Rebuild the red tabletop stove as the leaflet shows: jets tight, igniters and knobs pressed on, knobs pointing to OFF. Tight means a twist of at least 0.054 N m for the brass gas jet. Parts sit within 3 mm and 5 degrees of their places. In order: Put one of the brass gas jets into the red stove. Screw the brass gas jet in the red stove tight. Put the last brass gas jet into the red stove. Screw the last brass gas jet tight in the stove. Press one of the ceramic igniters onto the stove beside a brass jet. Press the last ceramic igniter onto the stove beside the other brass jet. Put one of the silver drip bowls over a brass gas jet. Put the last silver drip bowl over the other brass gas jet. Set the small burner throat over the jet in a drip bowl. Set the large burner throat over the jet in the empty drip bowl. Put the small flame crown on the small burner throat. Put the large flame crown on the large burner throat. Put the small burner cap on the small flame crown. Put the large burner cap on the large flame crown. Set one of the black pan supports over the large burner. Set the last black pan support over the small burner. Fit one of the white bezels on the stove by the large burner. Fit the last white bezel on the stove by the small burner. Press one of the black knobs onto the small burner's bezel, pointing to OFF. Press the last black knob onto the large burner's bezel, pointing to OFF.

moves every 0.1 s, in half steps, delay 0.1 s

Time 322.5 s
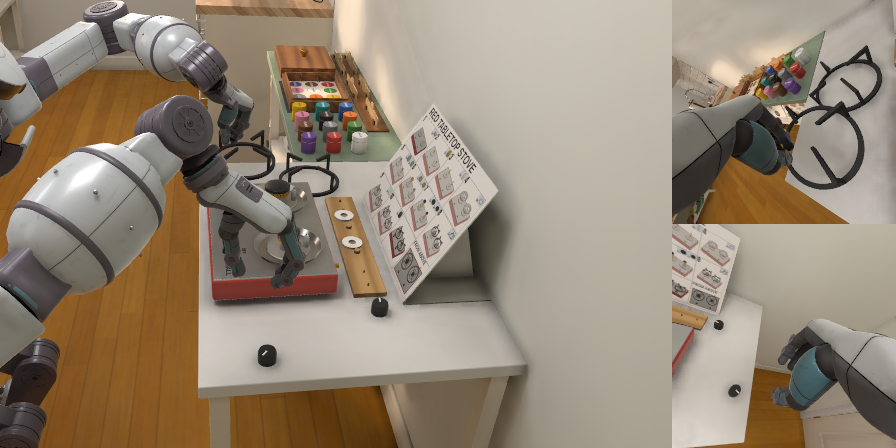C533 R485652452500600500599500483043t522526653i533590654m509589654e400639365 L450679629479597514443499418000t522452653i533433655m510433653e367632681

L540432427496504499500e556440460
L546454416493504499500e568456453
L550474409493504499500e574470450
L553492406492504497500e578482446
L553508406492504497500e573484446
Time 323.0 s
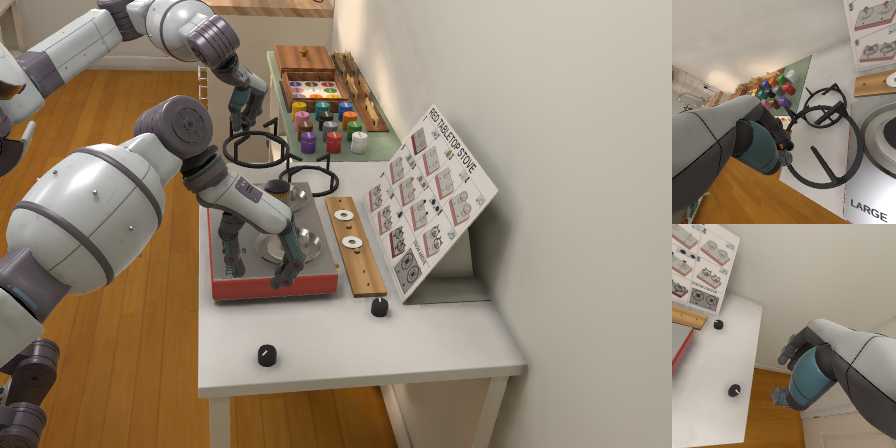C533 R485652452500600500599500483043t522526653i533590654m509589654e400639365 L461666608480597510440496420000t522452653i533433655m509433653e386621668

R500500500 L549520410492504497500e560470444
L545528417492504497500e553476448
L535530432e546492458
L524528456496502499500e531504475
L513520479
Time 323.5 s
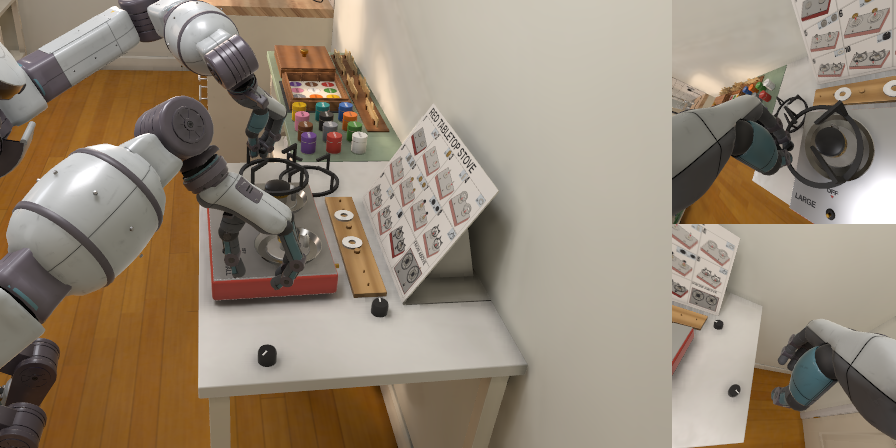C533 R485653451500600500599500483043t522526653i533590654m509589654e400639365 L472671587480598505438492422000t522452653i533433655m509433653e398617657

L504508493497500497500
hold
Li497516493m499512495
hold
L500498500499500499500
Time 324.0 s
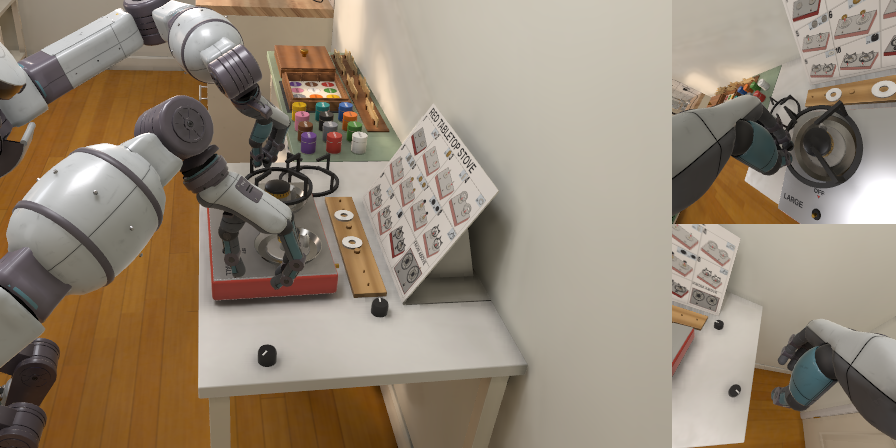C533 R485653452500600500599500483043t522526653i533590654m509589654e400639365 L474674584481598504438491422000t522452653i534433655m508433654e400618655

hold
hold
L500510500496500499500
L499522499493500496500
L500530500494500497500
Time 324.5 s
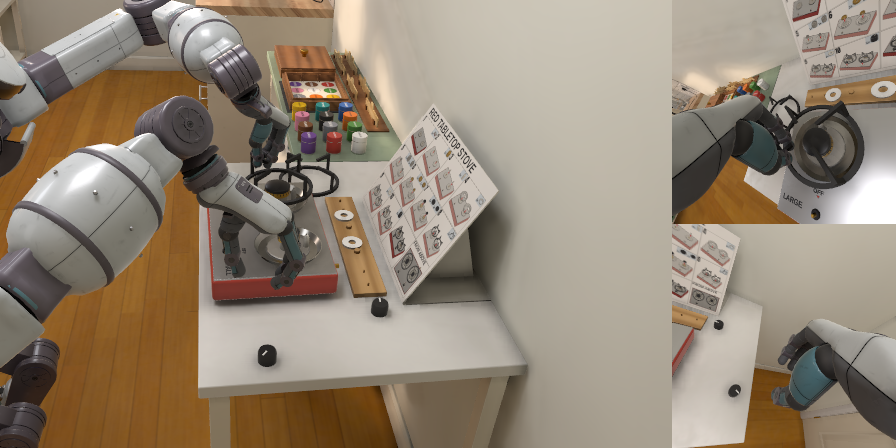C533 R485653452500600500599500483043t522526653i533590654m509589654e400639365 L474676584481598502438490422000t522452653i535433655m508433654e400620656

L500530500
L500524500
L500520500500500500500t502478491i496512495m499509496
L500514500t501492498i499504499m500503499
L499508499t500501500i501500500m500499500e497498503
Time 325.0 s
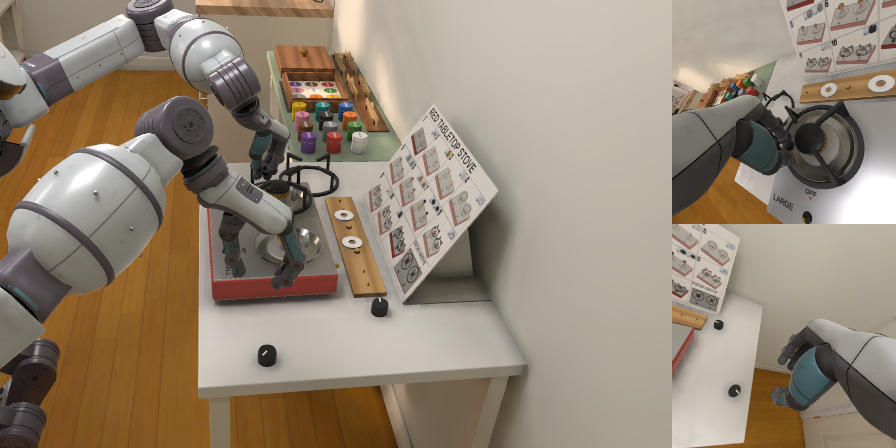C533 R485653452500600500599500483043t522526653i533590654m509589654e400639365 L474683584481598501438489423000t522453653i534433655m508433654e401623657

L500502500i501500500
Li500500499m500499500
L500500500t500500499i499499500m500499500
Lt500502500i500497500m500497500
Lt500506500i500490500m500492500
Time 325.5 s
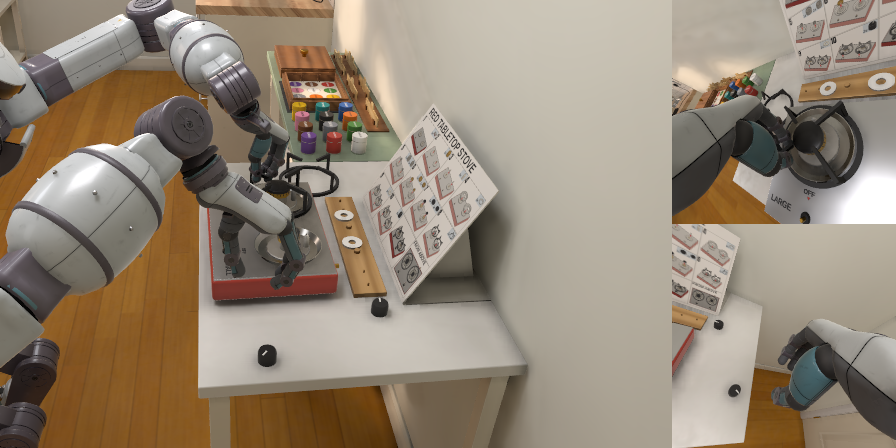C533 R485653452500600500599500483043t522526653i533590654m509589654e400639365 L474684584482598501438489423004t522456653i535430655m508430654e401623657

Lt499510500i499488499m500491500
Lt499507500i499492499
Lt500503500i499498500
L500498500
L500484500
